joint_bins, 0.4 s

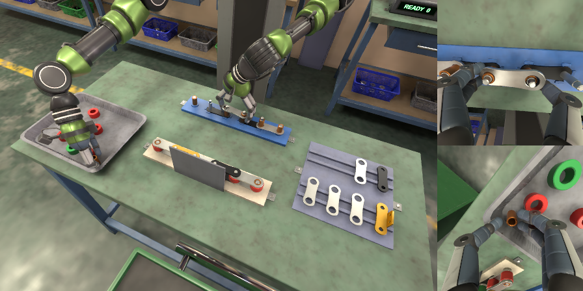R joints 24 15 64 39 -62 107, 556 -371 875, 0 0 -100, -82 -57 0, 24, tips 0 -21 145, 12 20 147, -12 20 147. L joints -36 -15 98 36 -72 99, 288 6 875, 4 5 -100, -31 -95 -6, 77, tips 0 45 144, 12 -49 146, -12 -48 146. Torso joints 816. Base. Camera 884 43 1439, -62 -9 -78, -18 98 2

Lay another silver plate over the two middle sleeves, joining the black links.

128 128 128 128 128 128 51 128 128 128 128 128 128 128 128 128 128 128 128 128 128 128 204 128 139 128 128 121 128 128 121 128 128 128 128 128
